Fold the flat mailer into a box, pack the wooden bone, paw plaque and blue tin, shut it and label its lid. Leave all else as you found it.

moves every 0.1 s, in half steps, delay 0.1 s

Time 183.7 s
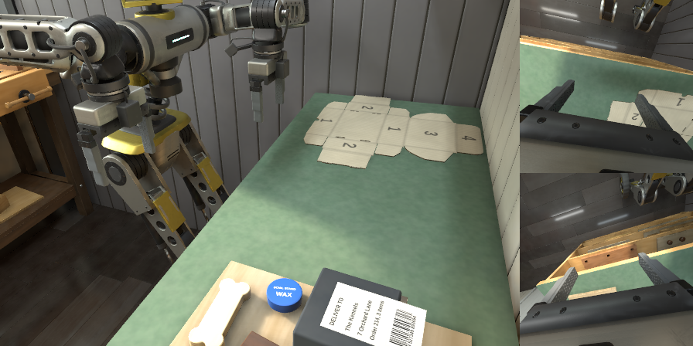C531 R441583396500600500542500591110e370526408 L504587464500600500542500591110e522542534

hold
B500500504
B500500514
B500500529
R502500501 L502500501 B499500542
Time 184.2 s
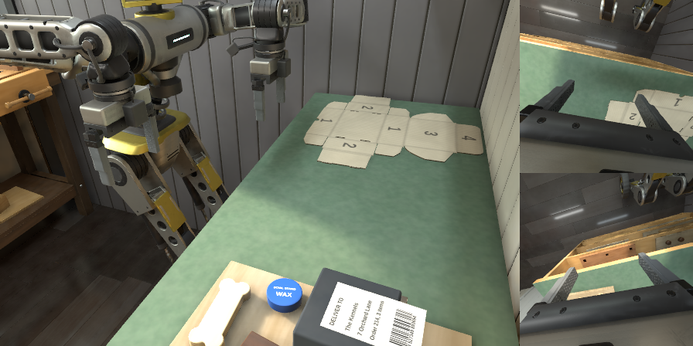C531 R445583396500600500539500592110e372526408 L506587467500600500539500592110e522542535

B499500553
R502500501 B499500562
L502500501 B499500568
B499500571
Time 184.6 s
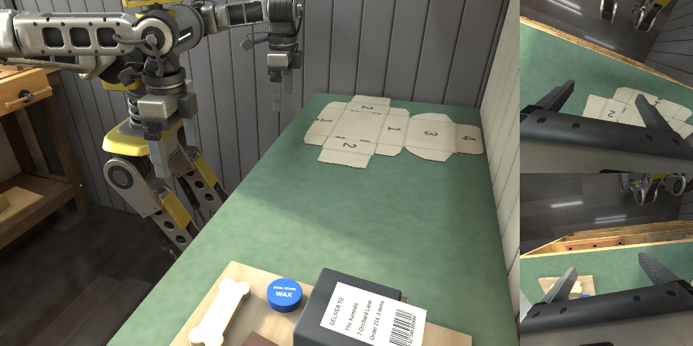C531 R466583403500600500522500597110e391526401 L514587483500600500522500597110e518542551

B499500571
B499500569
B499500563
B500500554
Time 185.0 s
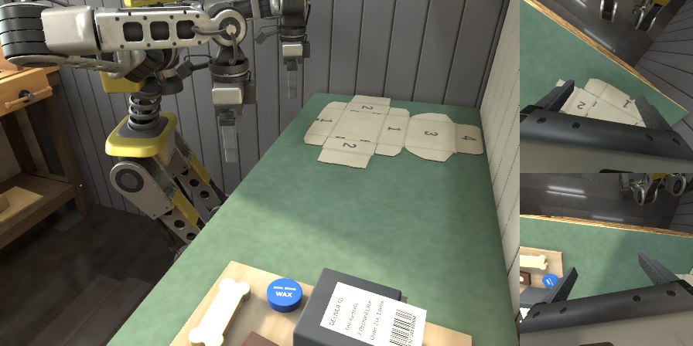C531 R491583415500600500501500600110e418526398 L520587504500600500501500600110e509542572

L498500499 B500500543
B500500531
B499500517
R498500499 B496500508
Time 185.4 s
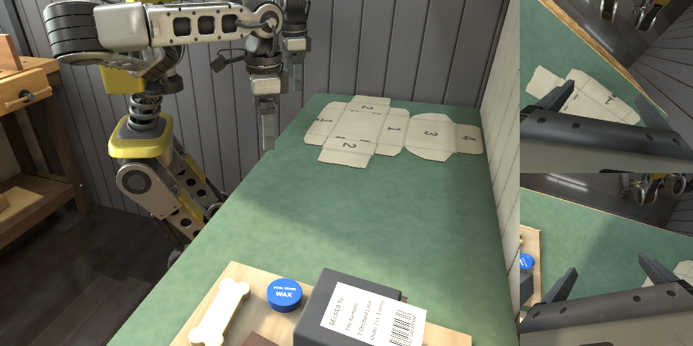C531 R503583425500600500489500599110e435526398 L521587516500600500489500599110e501542584

L500500497 B487500515
B472499532
L497498503 B458498548
B450497558
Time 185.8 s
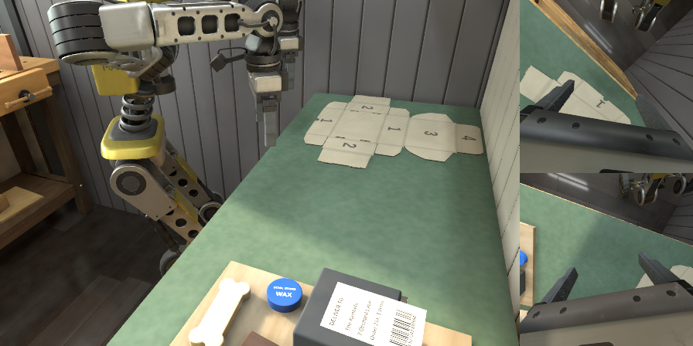C531 R501583429500600500482500598110e436526399 L514587522500600500482500598110e491542587

R500498500 B447497562
B450497559
B458498549
B471499534
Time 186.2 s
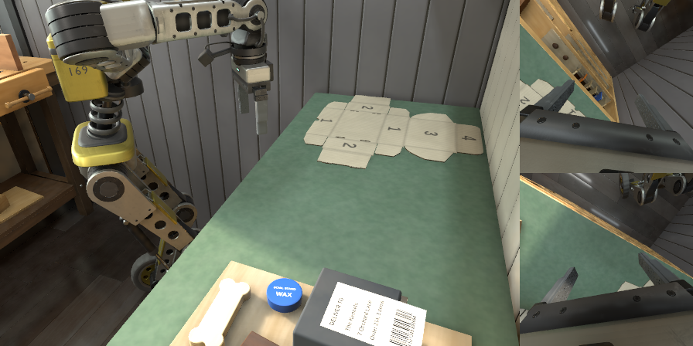C531 R494583441500600500464500593110e436526399 L489587534500600500464500593110e456542595

B486500517
R501502498 L504502498 B493500498
R501502498 B486500479
B471501462
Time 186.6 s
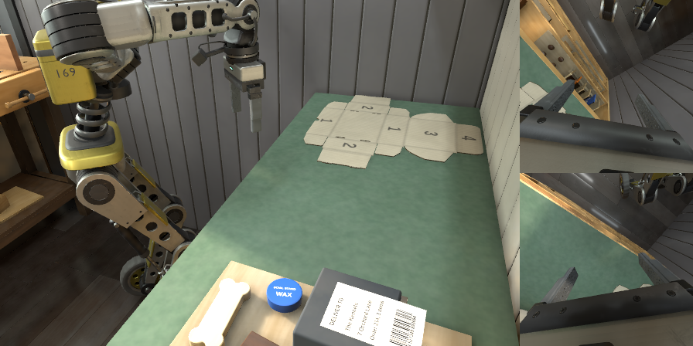C531 R491583442500600500461500592110e435526398 L483587535500600500461500592110e442542595

R494498495 L494496495 B457502448
B449503439
L498500499 B447503436
R498500499 L500500500 B450503439
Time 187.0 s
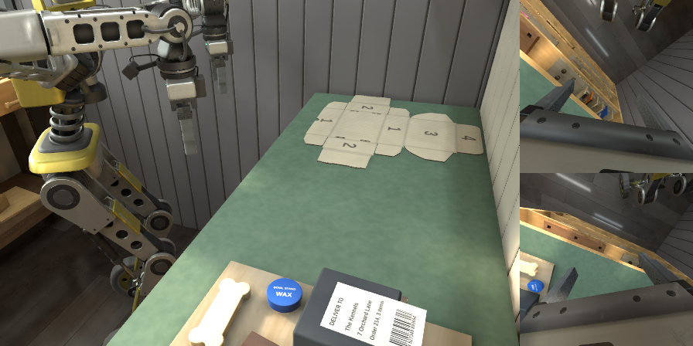C531 R459583418500600500477500597110e401526387 L466587511500600500477500597110e438542579

B456502447
B466501459
R503500503 B480501475
R505500504 L505502504 B495500489
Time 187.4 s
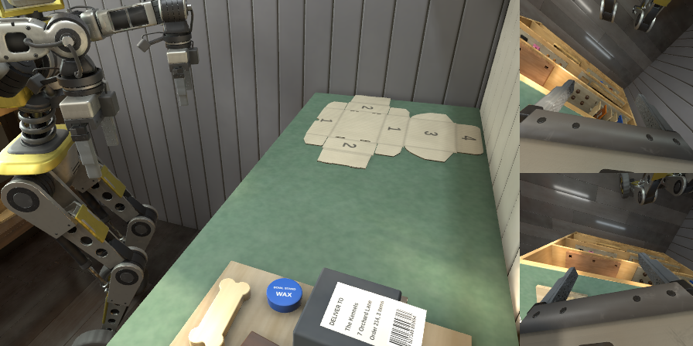C531 R426583402500600500492500600110e361526379 L448587493500600500492500600110e430542563

R506502505 B510500490
B523500478
B534499462
R500500497 B544498449
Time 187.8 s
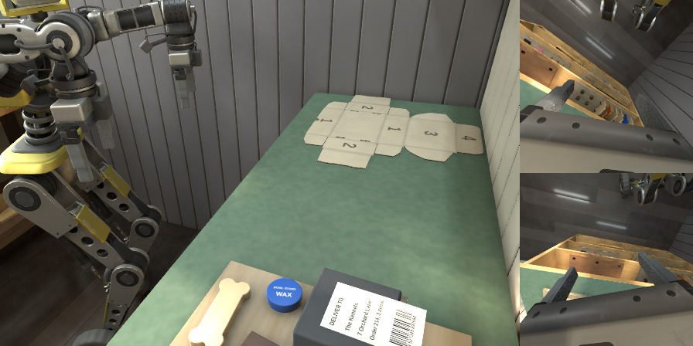C531 R427583399500600500497500600110e358526379 L453587489500600500497500600110e436542560

L500502497 B553497440
B559496433
B561496430
L500500497 B560496431
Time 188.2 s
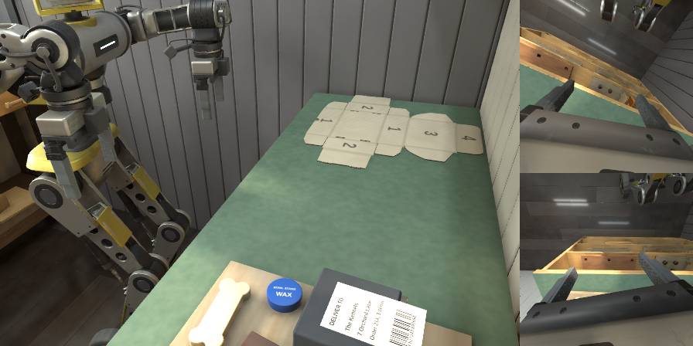C531 R430583385500600500516500599110e358526379 L473587468500600500516500599110e467542542

B556496435
B550497441
B542498451
B532499464
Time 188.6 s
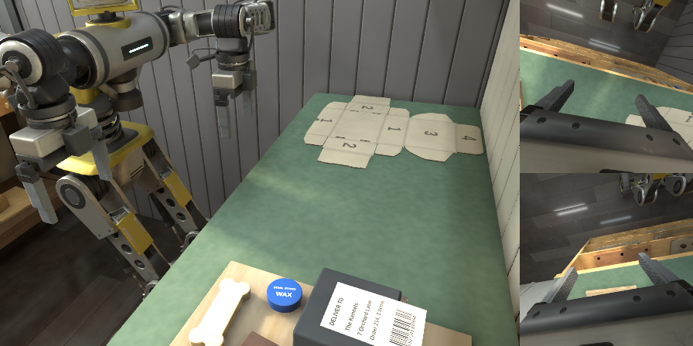C531 R430583371500600500535500594110e358526379 L488587443500600500535500594110e498542517

L500498503 B519499478
B507500492
R499498502
R502498501
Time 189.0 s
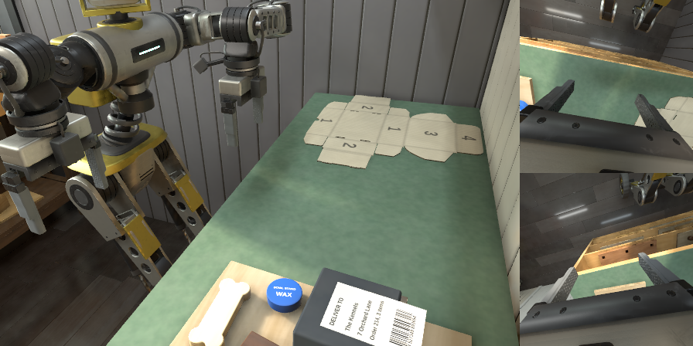C531 R429583367500600500540500591110e358526379 L492587436500600500540500591110e508542505

hold
hold
hold
hold
R500506500 L500506500
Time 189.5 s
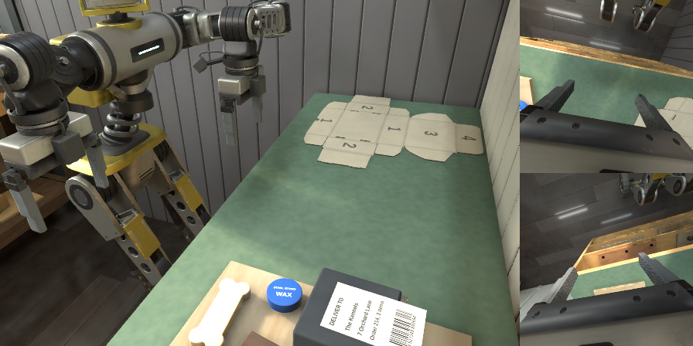C531 R429583367500600500540500592110e358526379 L491587436500600500540500592110e508542506

R500520500e500518500 L500520500e500518500
R500534500e500536500 L500534500e500536500
R500538500e500542500 L500538500e500540500
R500530500e500536500 L500530500e500532500
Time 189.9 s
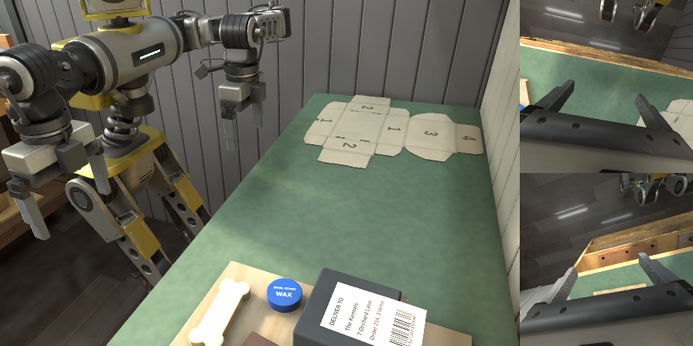C531 R430587367500600500540500592110e358530379 L492591436500600500540500592110e508546506

R500518500e500520500 L500516500e500518500
hold
R500500500
L500502500
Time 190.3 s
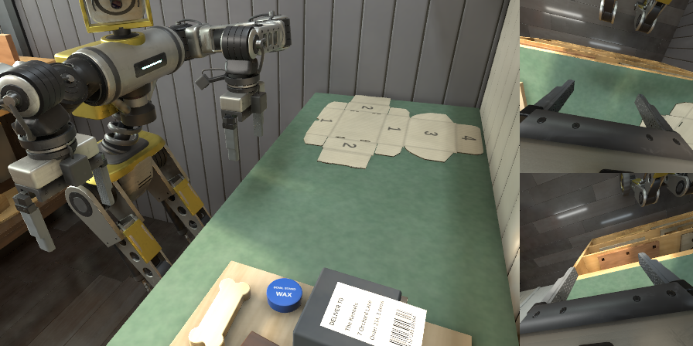C531 R430591367500600500540500592110e358535379 L492595436500600500540500592110e508550506

hold
L503500500498500499492
L548494488474504487500
L612484472443508469492
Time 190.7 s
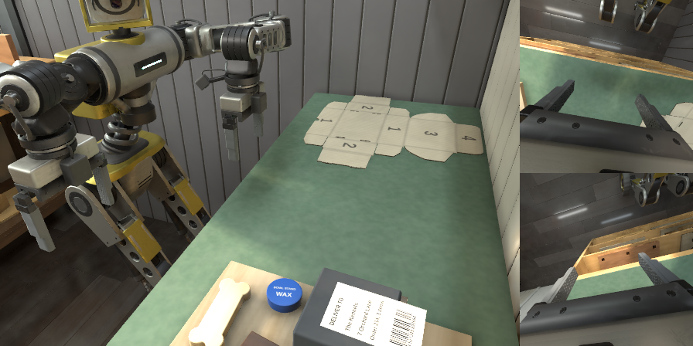C531 R430591367500600500540500592110e358535379 L492595436500600500540500591102e508550506

L645466473429510458500
L647442483430512454494e528514612
L640424495436512449500
L633410510444510445493
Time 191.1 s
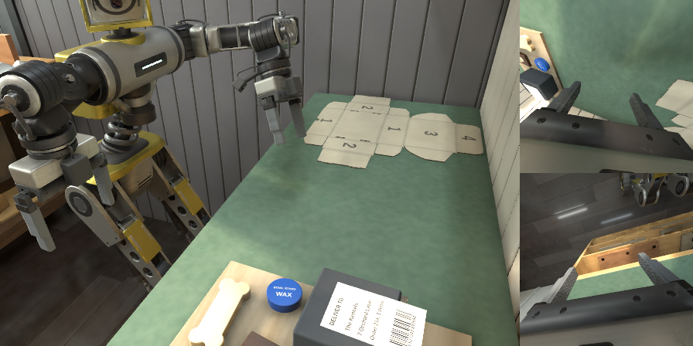C531 R430592367500600500540500592110e358535379 L520588431526585453551529581088e515553527

L624402525452508441500
L615396539459506436493
L604390550466506431500e490512582
L595390561471508425492e487512574
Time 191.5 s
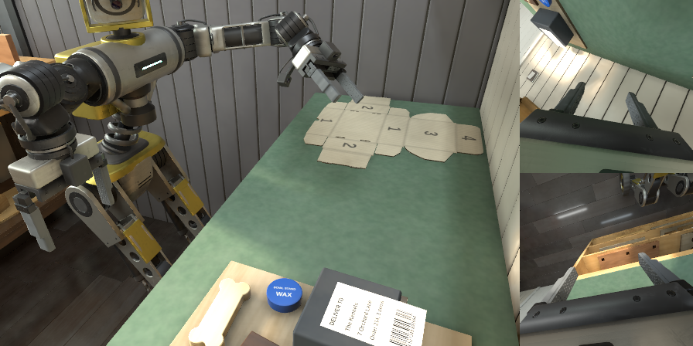C531 R430591367500600500540500592110e358535379 L548567436551543426570528565074e516558548

L582388571480508417500
L568390578489508409491
L548402577499508402500
L529428569511508401491
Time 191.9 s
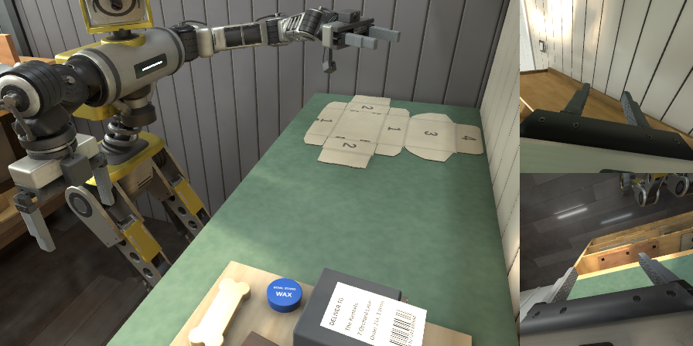C531 R430591367500600500540500592110e358535379 L566542452558495418581488558057e512561563

L513460554522510402500
L503492541535512405491
L499530530546516411500
L498560522554518417491
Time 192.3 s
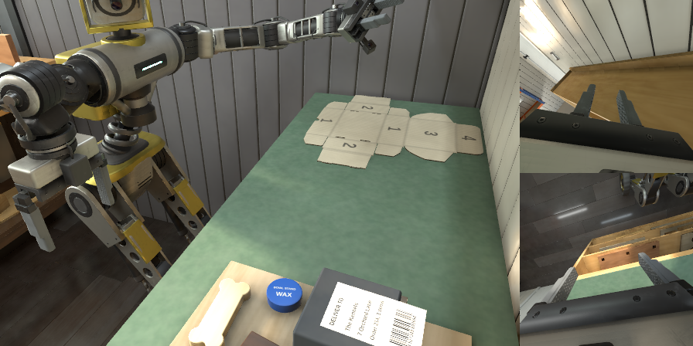C531 R430591367500600500540500592110e358535379 L570532465537474411552426543039e509565571

L501590521562520426500
L507616523570520436492
L512630533573522448500
L515636545574524459493
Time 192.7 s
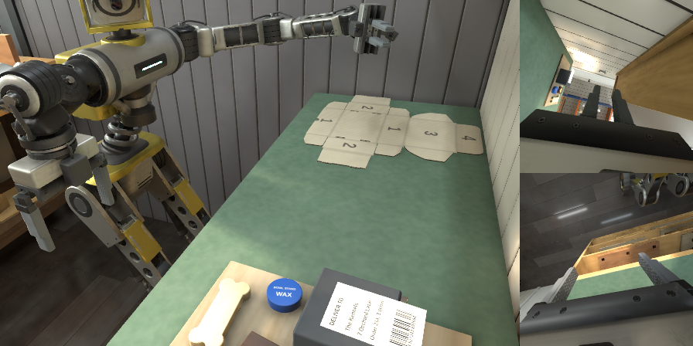C531 R430591367500600500540500592110e358535379 L571551470515504401502400496022e509561571

L516630557573522469500
L514618565569520478494
L512604574564520487500
L508594579562518496500
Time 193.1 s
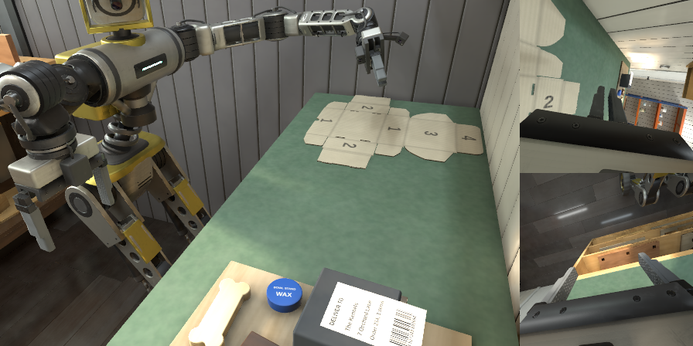C531 R430591367500600500540500592110e358535379 L574580483506554416474419447009e510557567

L503580582557514502500
L498566583553514507491
L492552583550512512500
L490540579546510514500
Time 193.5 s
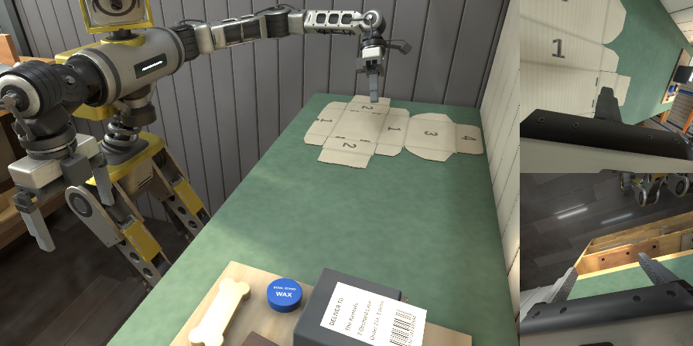C531 R430591367500600500540500592110e358535379 L575598501496585447465449421000e512554562

L492524555532506511500
L495510522
hold
hold
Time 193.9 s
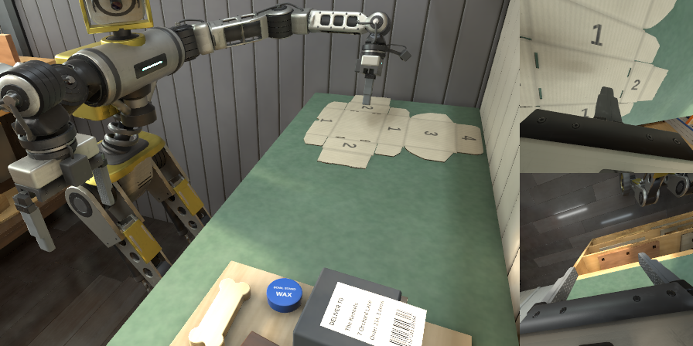C531 R430592367500600500540500592110e358535379 L573604513487594468465466413000e513553557

L500500497
hold
R506504499498498499500
R513508497497494495500
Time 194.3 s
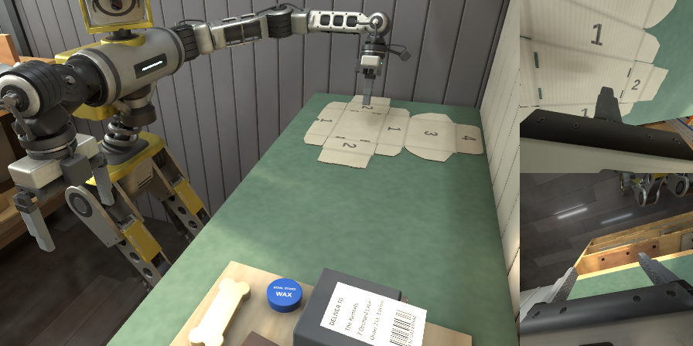C531 R430592367500600500540500592110e358535379 L573604513487594468465466413000e513553557

R520512498496488492500
R528514497494484488500
R538518497493480487500
R547522499491476482500
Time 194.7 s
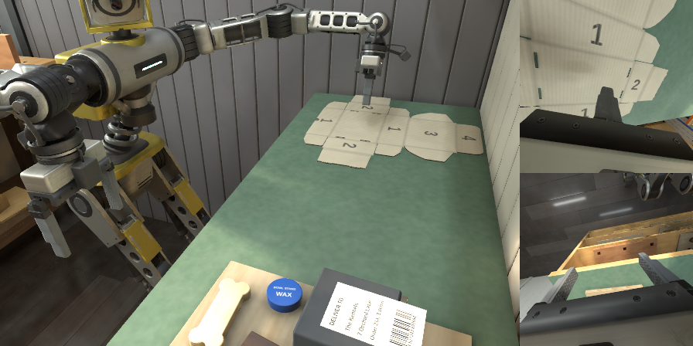C531 R435594366508600496531501595110e359537377 L573604513487594468465466413000e513553557

R554524503489472478500
R563520507486466476500
R574518513484462472500
R582516522482458468500
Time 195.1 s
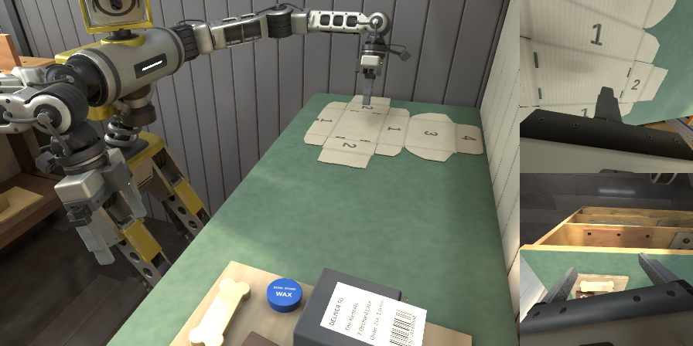C531 R448599368526596491508507599110e361543374 L573604513487594468465466413000e513553557

R590508532480454464500
R597498542480448458500
R601488556476446453500
R603476567473444450500
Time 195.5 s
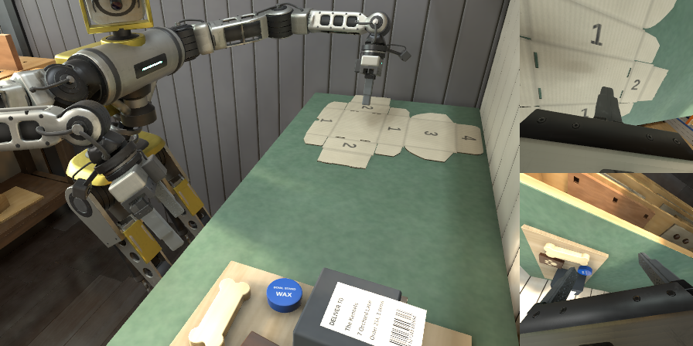C531 R469600376556583493476524594110e366552370 L573604513487594468465466413000e513553557

R598462576470444448500
R591448581470448442500e537550486
R580438585468450441500e537544489
R569432586468454441500e545544492
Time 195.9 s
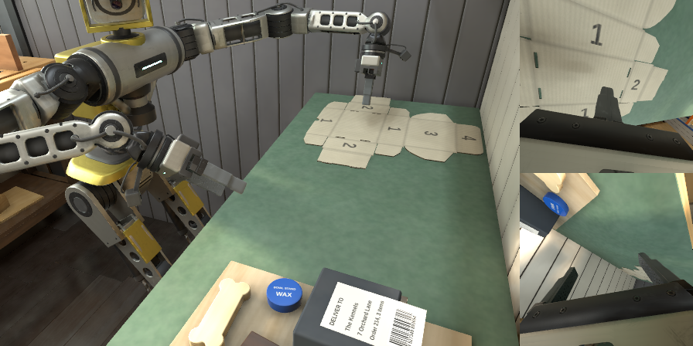C531 R490591393585553507458558570110e374564366 L573604513487594468465466413000e513552557

R559428583466458440500e543548494
R547426582466462440500e548546498
R536428580467466442500e547546499
R526430580465470441500e552544503
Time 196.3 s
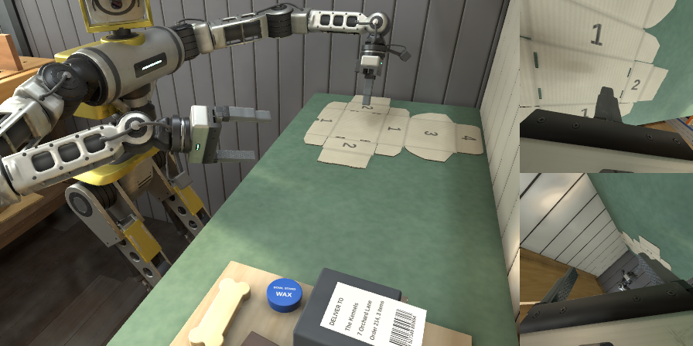C531 R502575412595515527475589539110e384574365 L573604513487594468465466413000e513552557

R519434582465472441500e555542505
R509442587464472443500e558538508
R498450591461472443500
R489458596461472443500
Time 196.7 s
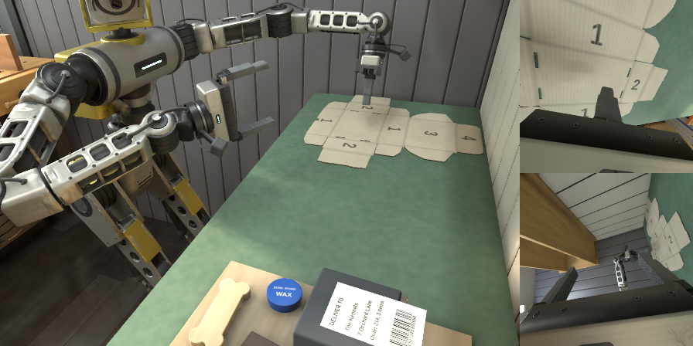C531 R505561431586484548512599510110e396583366 L573604513487594468465466413000e513552557

R481468600460474442500
R476480604458474443500
R467492607457474445500e562526525
R463502606456474444500e561526529
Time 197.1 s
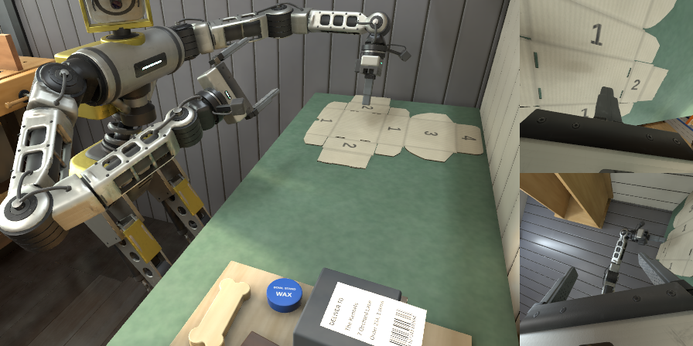C531 R500555454563470572554583488110e410591370 L573604513487594468465466413000e513552557

R463516604454476445500e562520532
R463526601454476445500e562516532
R463536596453478447500e559512532
R470544589453480447500e558510536
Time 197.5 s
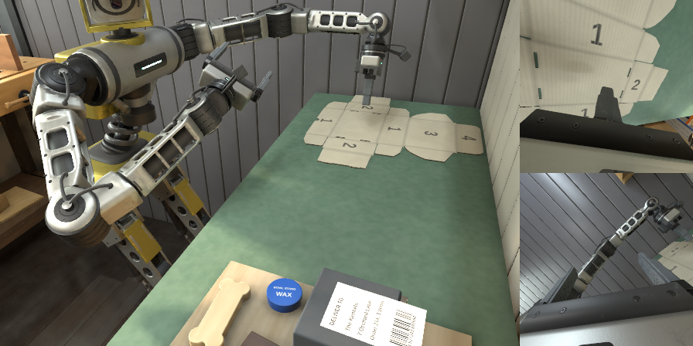C531 R492559477535477591586546478110e424596377 L573604513487594468465466413000e513552557

R473550584455482448500e555508540
R480554576453484450500e554504538
R486556568455486451500e551500539
R492558561456488452500e547498540
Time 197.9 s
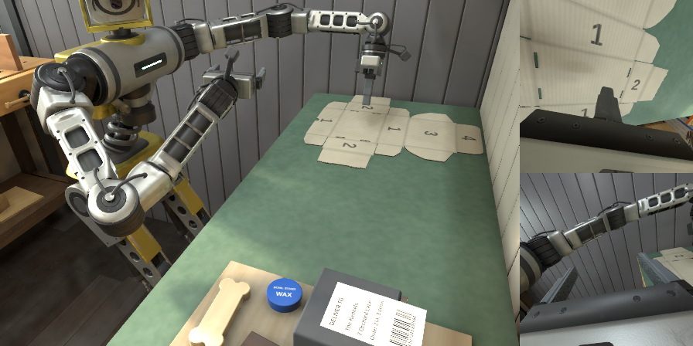C531 R486571495517501598598501483110e436598386 L573604513487594468465466413000e513552557

R499556553456490452500e544496541
R505552548458492456500e543496542
R511546540460494457500e540494540
R515542535463496460500e535492539
